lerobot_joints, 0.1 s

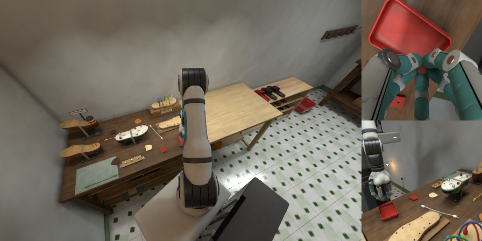R joints 40 49 109 0 22 -167, 429 -311 92, 0 0 -100, -60 80 0, 12, tips 0 -13 146, 13 -3 146, 8 12 146, -9 12 147, -13 -5 147. Torso joints 834. Base. Camera 0 132 978, 49 -45 -75, -68 -74 0
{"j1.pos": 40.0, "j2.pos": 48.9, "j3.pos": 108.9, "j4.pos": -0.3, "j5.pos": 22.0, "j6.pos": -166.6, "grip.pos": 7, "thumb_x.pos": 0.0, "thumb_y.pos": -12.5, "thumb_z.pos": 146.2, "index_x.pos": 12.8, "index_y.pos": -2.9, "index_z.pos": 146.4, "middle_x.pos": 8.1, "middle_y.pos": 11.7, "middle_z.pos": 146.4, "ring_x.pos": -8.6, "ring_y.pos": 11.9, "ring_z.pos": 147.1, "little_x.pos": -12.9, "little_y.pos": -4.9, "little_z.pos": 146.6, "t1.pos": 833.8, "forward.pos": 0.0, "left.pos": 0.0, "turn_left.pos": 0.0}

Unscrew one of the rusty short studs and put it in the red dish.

{"j1.pos": 39.6, "j2.pos": 52.1, "j3.pos": 107.3, "j4.pos": -0.4, "j5.pos": 20.4, "j6.pos": -166.6, "grip.pos": 0, "thumb_x.pos": 0.5, "thumb_y.pos": -4.6, "thumb_z.pos": 141.7, "index_x.pos": 5.7, "index_y.pos": 0.0, "index_z.pos": 142.5, "middle_x.pos": 2.1, "middle_y.pos": 5.3, "middle_z.pos": 141.6, "ring_x.pos": 0.2, "ring_y.pos": -1.8, "ring_z.pos": 138.1, "little_x.pos": -5.7, "little_y.pos": 0.0, "little_z.pos": 142.4, "t1.pos": 833.7, "forward.pos": 0.0, "left.pos": 0.0, "turn_left.pos": 0.0}
